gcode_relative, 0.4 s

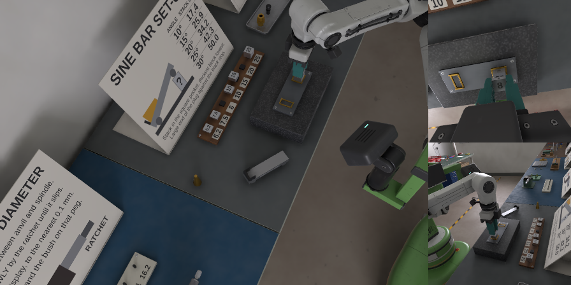R 772 -29 103, 0 0 -100, 17 -98 0, 23. Camera 455 697 1175, 32 -33 -89, -81 -58 -7

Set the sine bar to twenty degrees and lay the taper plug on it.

G91 G1 X0.8 Y-1.4 Z-9.2 A0.0 B0.0 C0.0 S0.0
